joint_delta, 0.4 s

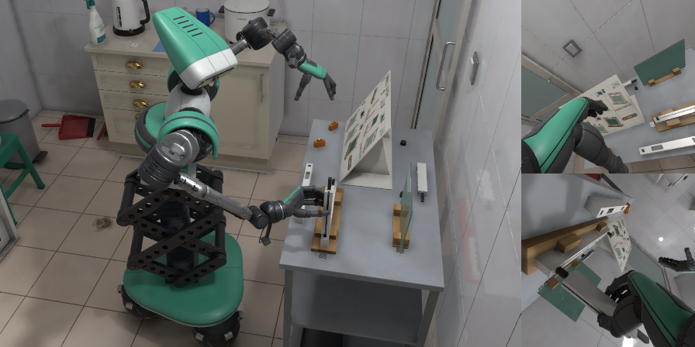R joints 41 121 -64 128 -103 -39 100, 490 -406 947, 97 -23 -1, 23 97 -9, 26, tips 15 25 124, 21 66 125, 4 65 125, -13 64 122, -28 63 109. L joints 134 16 -80 91 83 -98 74, 495 -49 1128, 0 0 -100, -100 0 0, 96, tips 15 12 123, 21 -106 124, 4 -106 125, -13 -107 122, -28 -104 102. Torso joints 162. Base. Camera 232 -1636 2049, 4 79 -61, 100 -6 -1

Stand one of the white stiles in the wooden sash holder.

R494484491492499494485485t499523493i500486496m500494498r500496499l500500500 B500500500
